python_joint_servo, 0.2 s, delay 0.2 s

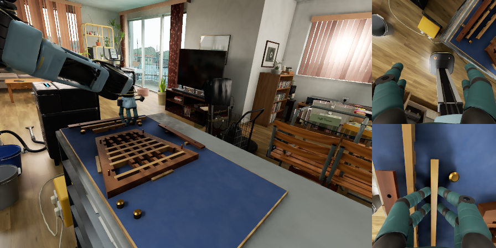R joints 66 19 -64 50 -118 88 -35, 605 -194 31, 0 0 -100, -49 -87 0, 9, tips 19 -12 131, 19 13 132, -19 12 132, -19 -13 132. L joints 119 47 -93 115 -65 98 -20, 385 145 308, 0 0 -100, 0 -100 0, 112, tips 19 66 131, 19 -66 131, -19 -66 131, -19 66 131. Torso joints 748. Base. Camera -172 -666 372, 91 21 -35, 25 -97 8
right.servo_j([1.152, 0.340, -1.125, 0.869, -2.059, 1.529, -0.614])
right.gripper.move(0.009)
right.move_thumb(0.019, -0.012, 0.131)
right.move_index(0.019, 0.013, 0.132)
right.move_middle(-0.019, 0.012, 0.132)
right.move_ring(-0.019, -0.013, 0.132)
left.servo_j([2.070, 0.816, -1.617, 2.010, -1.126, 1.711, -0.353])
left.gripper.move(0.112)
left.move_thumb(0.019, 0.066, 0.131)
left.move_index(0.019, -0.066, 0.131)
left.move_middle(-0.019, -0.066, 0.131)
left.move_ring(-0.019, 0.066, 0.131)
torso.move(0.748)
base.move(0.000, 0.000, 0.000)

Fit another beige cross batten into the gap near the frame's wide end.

right.servo_j([1.158, 0.341, -1.123, 0.874, -2.057, 1.538, -0.612])
right.gripper.move(0.000)
right.move_thumb(0.019, 0.008, 0.121)
right.move_index(0.019, -0.016, 0.115)
right.move_middle(-0.019, -0.017, 0.115)
right.move_ring(-0.019, 0.016, 0.115)
